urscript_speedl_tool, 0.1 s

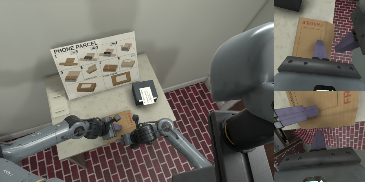R 10 980 211, -45 89 4, 86 42 30, 0. L -15 969 274, 52 81 26, 32 9 -94, 0. Base. Camera 1826, 7 89 45, 100 -8 0

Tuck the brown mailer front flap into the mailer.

speedl(in_tool([0.052, 0.008, 0.019, 0.00, 0.00, 0.00]), a=5) # right
rq_move(254) # right
speedl(in_tool([0.000, 0.000, 0.000, 0.00, 0.00, 0.00]), a=5) # left
rq_move(255) # left
set_base([0.000, 0.000, 0.00])
